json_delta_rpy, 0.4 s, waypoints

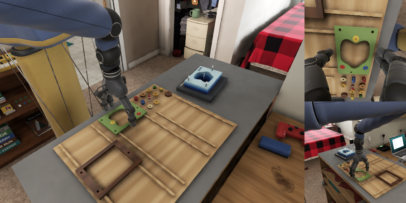R 565 -257 905, -1 1 -100, -95 31 1, 128, tips 0 -77 177, 15 74 178, -15 75 178. Camera 953 -728 1438, -35 69 -63, 91 42 -4

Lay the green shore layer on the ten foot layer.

{"arm": {"position": {"x": -0.6, "y": -0.5, "z": -18.9}, "rotation": {"roll": 0.0, "pitch": -0.1, "yaw": 0.2}, "grip": 0.72, "thumb": {"thumb_x": 0.0, "thumb_y": 12.0, "thumb_z": -1.0}, "index": {"index_x": 0.0, "index_y": -11.0, "index_z": -1.0}, "middle": {"middle_x": 0.0, "middle_y": -13.0, "middle_z": 0.0}}}
